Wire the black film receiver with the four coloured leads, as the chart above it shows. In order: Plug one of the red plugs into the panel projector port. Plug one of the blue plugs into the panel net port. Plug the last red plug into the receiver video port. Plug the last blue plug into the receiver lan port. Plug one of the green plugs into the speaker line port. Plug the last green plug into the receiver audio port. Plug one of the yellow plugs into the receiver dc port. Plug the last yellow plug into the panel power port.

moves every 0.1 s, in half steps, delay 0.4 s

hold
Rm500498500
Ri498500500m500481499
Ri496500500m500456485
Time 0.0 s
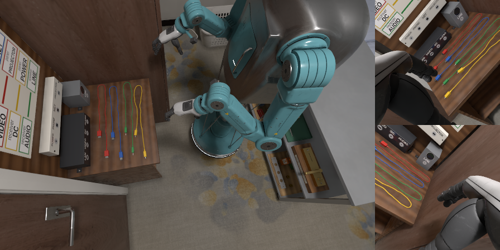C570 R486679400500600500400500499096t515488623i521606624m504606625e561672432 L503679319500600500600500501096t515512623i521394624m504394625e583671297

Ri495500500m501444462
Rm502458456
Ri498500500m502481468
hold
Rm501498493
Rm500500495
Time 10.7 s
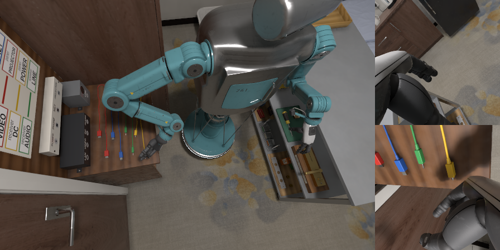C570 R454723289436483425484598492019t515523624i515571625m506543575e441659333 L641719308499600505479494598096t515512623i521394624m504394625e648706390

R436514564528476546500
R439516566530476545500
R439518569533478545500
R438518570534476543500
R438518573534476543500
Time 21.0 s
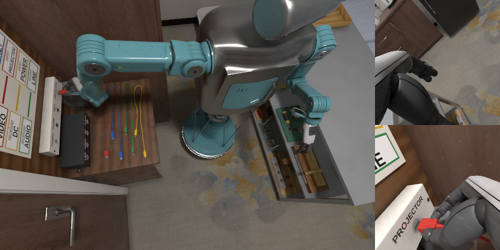C570 R365705360415550484485506599006t514532624i515561625m507545564e437617340 L642719308499600505479494598096t515512623i521394624m504394625e648706390

R478498491
R478500491
R483500493
R483500493
hold
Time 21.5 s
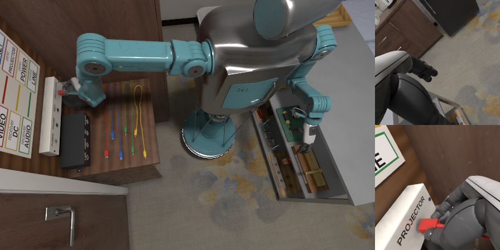C570 R363704360415550485487507599005t513532623i515561625m507545563e437617340 L642719308499600505479494598096t515512623i521394624m504394625e648706390

R485500492t507534485
R490500496503496503500
R496500499507492504500
R496502499
hold
R494500498
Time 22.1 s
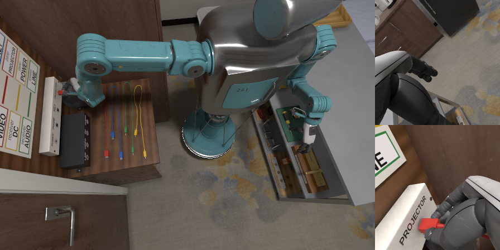C570 R363704360415550485485505599005t513533623i515561625m507545563e437618340 L642719308499600505479494598096t515512623i521394624m504394625e648706390

hold
hold
R499502499500500500500
hold
Rt505534484
hold
R500500500
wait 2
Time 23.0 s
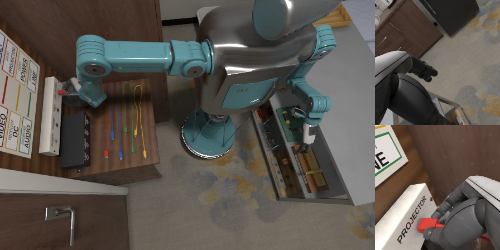C570 R363705360414549484484504599006t514532624i515561625m507545563e437618340 L641719308499600506479494598096t515512623i521394624m504394625e648706390

hold
Rt503525490i505476490
R496500499t500508498i501493498
R493500499t500499500i500501500
Rt500499500i500501500
Rt501498500i500501500
Rt501498500i500502500
Rt501493500i500506500m500500502
Rt501487500i500513500m500499505
Rt501485500i500516500m500499506
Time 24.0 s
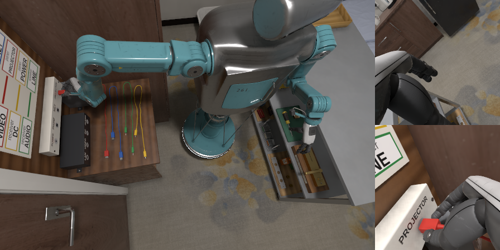C570 R362705360414549484484504599010t514529624i515564625m507545563e437618340 L641719308499600506479494598096t515512623i521394624m504394625e648706390

Rt501487500i500513500m500500506
Rm500500506
Rm500500505
hold
Rm500500502
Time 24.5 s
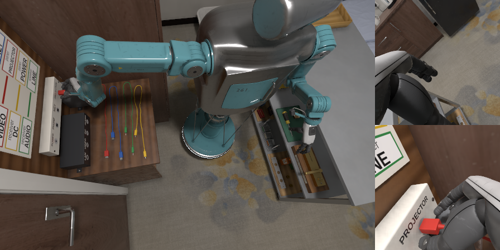C570 R362705360414549484484504599032t515514624i515580625m507544569e437618340 L641719308499600506479494598096t515512623i521394624m504394625e648706390

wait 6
R504496501
R519484503
R536476505501496501500
R563480505501484501500
R584494502503468500500
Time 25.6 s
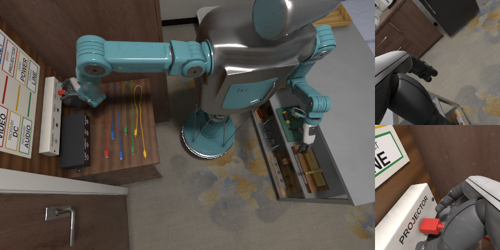C570 R363705360414549484484504599037t515510624i515582625m507544574e437618340 L641719308499600506479494598096t515512623i521394624m504394625e648706390

R590520494500454500500
R586542488500446500500
R584554483500442500500
R583554485500442500500
R580552485500442500500
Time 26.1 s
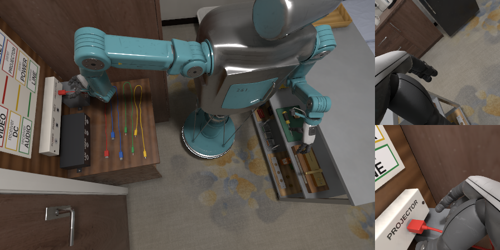C570 R380702359419549468464502593037t515511624i515582625m507544574e438612340 L642719308499600505479494598096t515512623i521394624m504394625e648706390

R573552484499442501500
R551552478499442501500
R531552474500442500500
R512550471501442501500
R502550467501442501500
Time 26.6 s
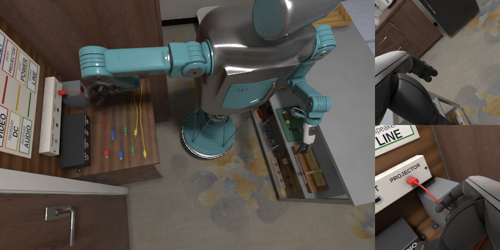C570 R400714354442550435426501567037t515511624i515582625m507544574e435634340 L641719308499600506479494598096t515512623i521394624m504394625e648706390

R496552465501442501500
R497550468501444501500
R497544470500450500500e515552510
R497536473500458500500
R499528477501470501500
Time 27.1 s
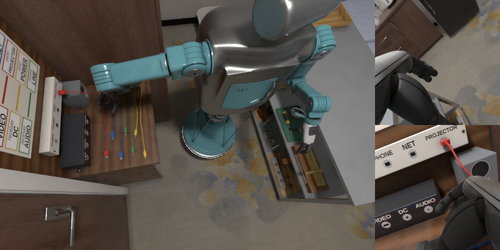C570 R407728346483549415402501520037t515511624i515582625m507544574e436652343 L641719308499600505479494598096t515512623i521394624m504394625e648706390

R498518487501480501500
R500508494501490501500
hold
R500500500500500500500
hold
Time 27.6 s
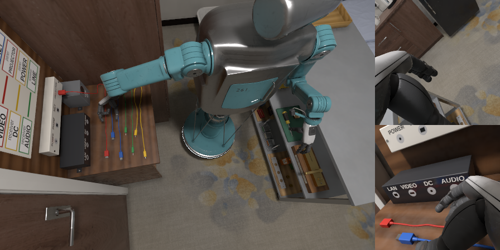C570 R408738339516550415402500481037t515511624i515582625m507544574e440663346 L641719308499600506479494598096t515512623i521394624m504394625e648706390

Rt500501500i500499500
R501504493t500506500i500495500
R502508483
R507514468i500495500
R509518457500502500500t500504500i500495500
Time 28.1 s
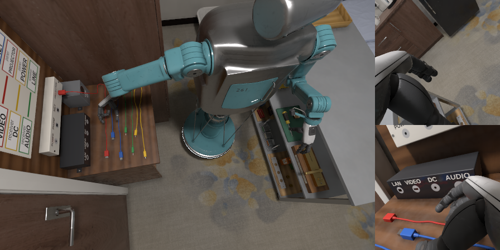C570 R408739338519550415402500478037t515511624i515582625m507544574e440663346 L641719308499600506479494598096t515512623i521394624m504394625e648706390

R510520453t500503500i500495500
R509520457t500503500i500495500
R506520466t500504500i500495500
R506522476t500504500i500495500
R503520484t500504500i500495500
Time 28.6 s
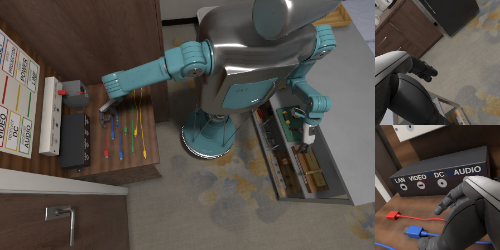C570 R410743329518550415402500479026t515518624i515574625m507544574e440662344 L641719308499600506479494598096t515512623i521394624m504394625e648706390

R502516491t500504500i500495500
R501510496t500504500i500495500
Rt500504500i500495500
R500502500t499504500i500495500
Rt499504500i500495500
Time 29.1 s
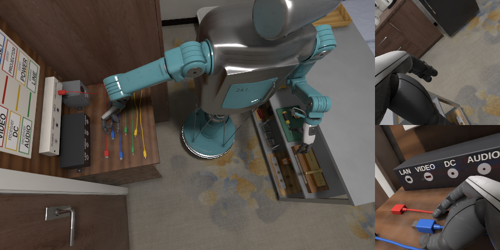C570 R411747324518550415402500479018t515523624i515567625m507544574e441665343 L641719308499600506479494598096t515512623i521394624m504394625e648706390

Rt499504500i500494500
Rt499505500i500494500
Rt499505500i501494500
Rt499502500i501494500
Rt500504499i501494498
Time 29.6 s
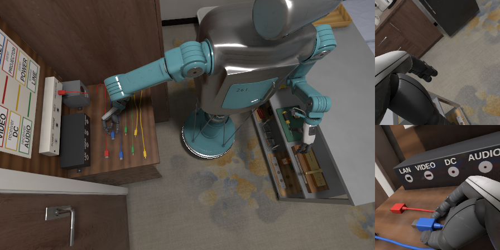C570 R411748324518550415402500479009t516528624i516561626m507544574e441665343 L641719308499600505479494598096t515512623i521394624m504394625e648706390

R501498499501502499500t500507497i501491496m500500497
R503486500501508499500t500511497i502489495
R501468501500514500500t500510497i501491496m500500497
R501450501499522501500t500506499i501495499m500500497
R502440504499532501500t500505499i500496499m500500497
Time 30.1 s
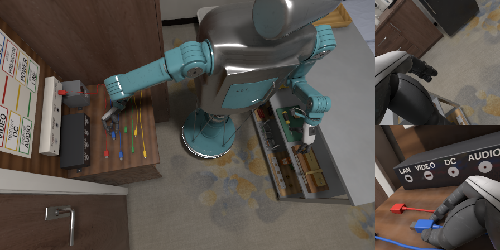C570 R411748324518550415402500480006t516529625i516557626m507544574e441665342 L641719308499600506479494598096t515512623i521394624m504394625e648706390

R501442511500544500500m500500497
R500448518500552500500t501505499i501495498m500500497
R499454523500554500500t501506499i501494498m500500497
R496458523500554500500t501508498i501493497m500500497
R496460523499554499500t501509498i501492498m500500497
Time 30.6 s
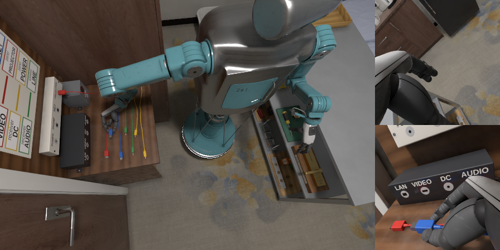C570 R410735325496550414400500505006t515530624i516558626m507544569e437650340 L641719308499600505479494598096t515512623i521394624m504394625e648706390

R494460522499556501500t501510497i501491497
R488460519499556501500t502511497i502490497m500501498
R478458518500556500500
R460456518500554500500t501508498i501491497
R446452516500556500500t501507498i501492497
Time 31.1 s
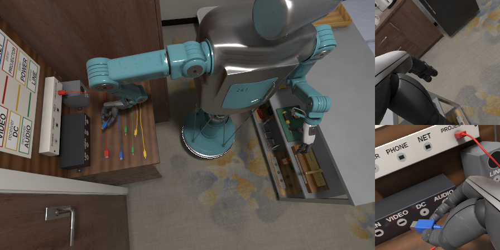C570 R407723332450550429418500557005t515530624i516557626m507544564e435637339 L641719308499600506479494598096t515512623i521394624m504394625e648706390

R436450515500556500500t501504499i501496499
R431450514500554500500t501505499i501495499m500499502
R430456513500552500500i500496499e504464522
R431464509500546500500t501505499m500499503
R434480503500530500500
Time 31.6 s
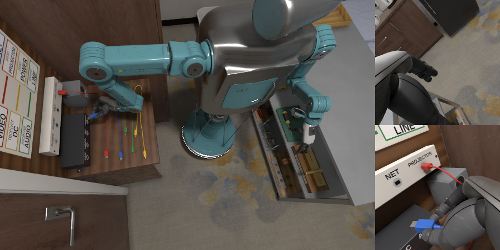C570 R396712337424550458451500587006t516529624i516557626m507545563e436622341 L641719308499600505479494598096t515512623i521394624m504394625e648706390

R442494497500514500500
R454504494
R467504495t501506499i501494498
R483502498t501505499i501495498
hold
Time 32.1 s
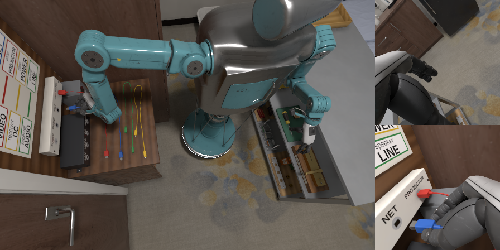C570 R378705340415550484482500598006t516530624i516558626m507544566e436618344 L641719308499600505479494598096t515512623i521394624m504394625e648706390

Rt500505499
hold
hold
R497500500505502497500
R490498499512504492500
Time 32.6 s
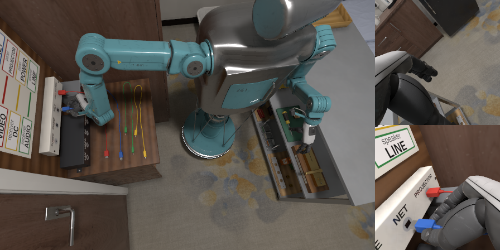C570 R373705339415550484482500598006t516530624i516558625m507544567e436619343 L641719308499600505479494598096t515512623i521394624m504394625e648706390

R486498498511502491500
R489500498
R491500498
R491500498
R491500498
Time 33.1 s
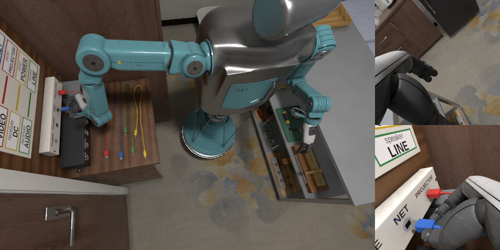C570 R372705339417554489484495599006t516530624i516558625m507544567e436620343 L641719308499600506479494598096t515512623i521394624m504394625e648706390

R493500499
hold
R496500499
Rt502506499
Rt502507498i501493498m500500499
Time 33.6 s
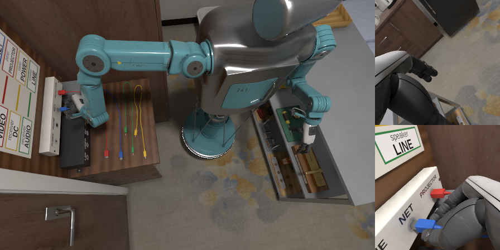C570 R370705339417555489484495599006t515530624i516558625m507544567e436620343 L641719308499600505479494598096t515512623i521394624m504394625e648706390

Rt502508498i501492498m500501498
Rt503513496i502487496
R496498499496502502500t504523492i505477490m500500499
R494498498492504501500t505535484i507466481
R491498498490504499500m500500499
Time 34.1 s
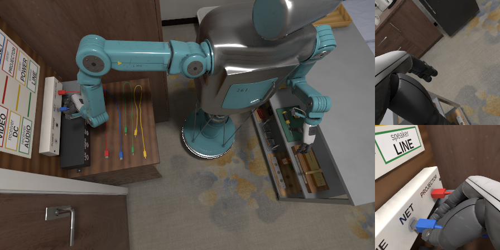C570 R370705339417555489484495599006t516530624i516558626m507545565e436620343 L641719308499600505479494598096t515512623i521394624m504394625e648706390

R489498498491506498500t505535484i507466481
R487498497493504499500m500500498
R486500495
R483498495499502501500
R480498493
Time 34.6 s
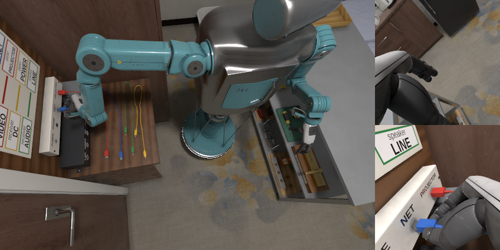C570 R369705339417555488487502599004t515532624i516557625m507545564e436620343 L642719308499600505479494598096t515512623i521394624m504394625e648706390

R477500493
R475500492
Rt505534484i507465480
hold
R484500494
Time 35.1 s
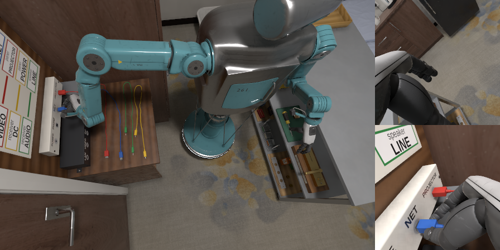C570 R367705338417555489489503599003t514532624i516557626m507545563e436620343 L642719308499600505479494598096t515512623i521394624m504394625e648706390

R486500495
R493502499503496503500
R497502500506492502500
R497502500507494501500
hold
hold
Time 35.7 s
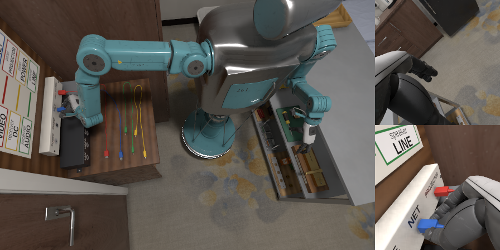C570 R367705338417555489488502599003t513532623i516557626m507545563e436620343 L642719308499600505479494598096t515512623i521394624m504394625e648706390

R500500500500500500500
hold
hold
hold
Rt503528489i506471485
R497500500t501511497i502488496
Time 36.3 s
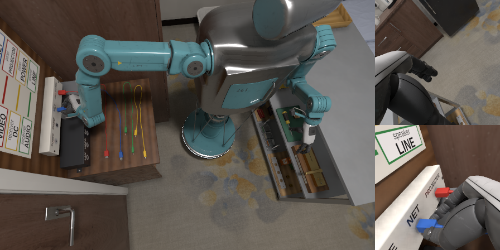C570 R367705338417555489486499599003t514532624i516557626m507545563e436620343 L641719308499600505479494598096t515512623i521394624m504394625e648706390

R496500499t500499500i500501500
Rt500499500
Rt500499500i500502500
R497502500t501498500i500502500
Rt501496500i500505500m500500501
Rt501490500i499512499m500500504
Rt500486500i499516499m500499504
Rt500484500i499518500m499499508
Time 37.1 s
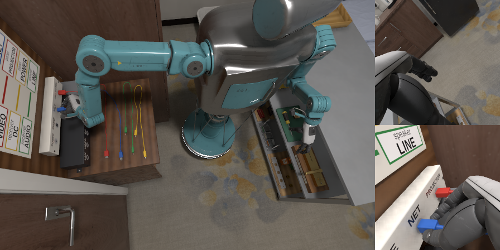C570 R367705338417555489486499599008t514529624i516560626m507544563e436620343 L641719308499600506479494598096t515512623i521394624m504394625e648706390

Rt500487500i500515500m499499507
Rt500493500m499500506
hold
hold
Rm500500501
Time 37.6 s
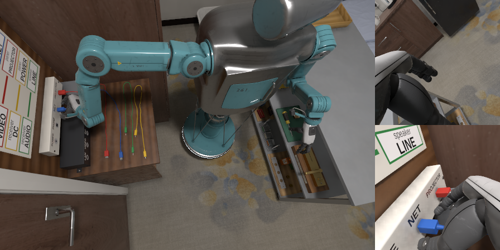C570 R367705338417555489486499599035t515512624i515581626m506543571e436621343 L641719308499600506479494598096t515512623i521394624m504394625e648706390

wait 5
R501498501
R514486502
R533476505500498500500
R560478505499486501500
R582490501499470501500
R589516493499456501500
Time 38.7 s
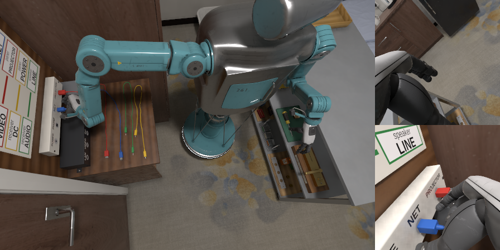C570 R369703338417555489486499599040t515509624i515585625m506543574e436619343 L641719308499600506479494598096t515512623i521394624m504394625e648706390

R587538486499448501500
R585552482499442499500
R582554482497442500500
R580554482497442500500
R574552480497442500500
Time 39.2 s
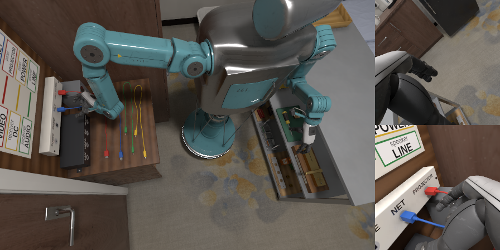C570 R388705336423553465458499591040t515509624i515585625m506543574e437613344 L642719308499600505479494598096t515512623i521394624m504394625e648706390

R549552474497440500500
R522552469497440500500
R496552465499442501500
R482552463499442501500
R476550460499442501500
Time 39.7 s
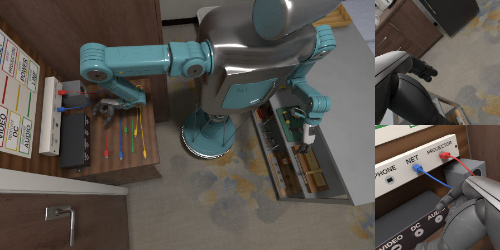C570 R408718330452552430418501557040t515509624i515585625m506543574e435629339 L641719308499600506479494598096t515512623i521394624m504394625e648706390

R476550460499442499500
R479546463499448499500
R482538469500456500500
R484528475500466503500
R489520482501476501500
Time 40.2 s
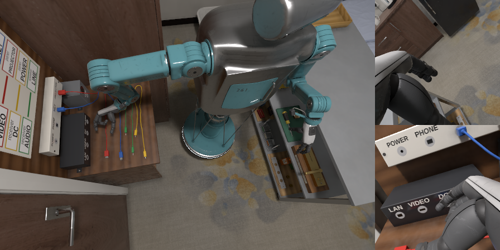C570 R406732319494550414400501507040t515509624i515585625m506543574e436644339 L641719308499600505479494598096t515512623i521394624m504394625e648706390

R495512490500488500500
R498504496
hold
hold
hold
